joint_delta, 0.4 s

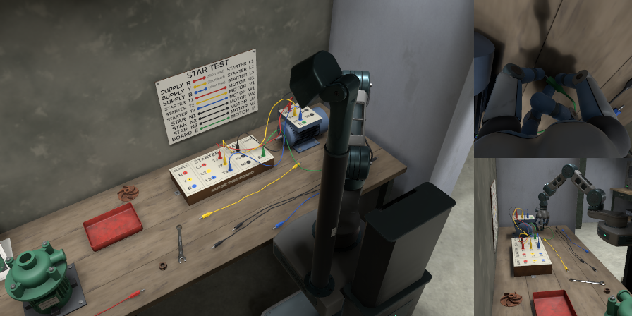R joints 50 -11 44 97 -1 37 159, 503 -391 785, 4 -1 -100, -95 30 -4, 0, tips 0 -35 158, 19 0 158, 0 -24 98, -8 0 154. Torso joints 570. Base. Camera -532 624 2006, 67 -32 -67, -49 -87 -7

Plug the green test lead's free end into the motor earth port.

R526463470494499536511500t500500500i489500495m500500500r512500492 T501 B500500500
